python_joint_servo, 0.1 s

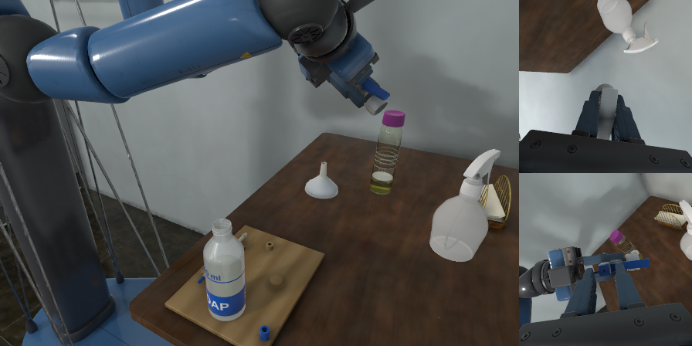R joints -20 30 78 59 -79 150, 585 165 346, 3 91 -42, 82 -26 -51, 30. L joints 10 0 116 26 -62 -70, 596 218 294, 82 -25 -51, 55 61 57, 21. Torso joints 745. Base. Camera 721 -364 444, -44 77 -47, 87 49 0
right.servo_j([-0.343, 0.528, 1.364, 1.037, -1.381, 2.624])
right.gripper.move(0.030)
left.servo_j([0.175, -0.006, 2.020, 0.462, -1.079, -1.216])
left.gripper.move(0.021)
torso.move(0.745)
base.move(0.000, 0.000, 0.000)

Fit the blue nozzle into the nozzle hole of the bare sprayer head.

right.servo_j([-0.311, 0.509, 1.423, 1.036, -1.429, 2.641])
right.gripper.move(0.026)
left.servo_j([0.169, -0.006, 2.022, 0.449, -1.083, -1.195])
left.gripper.move(0.000)
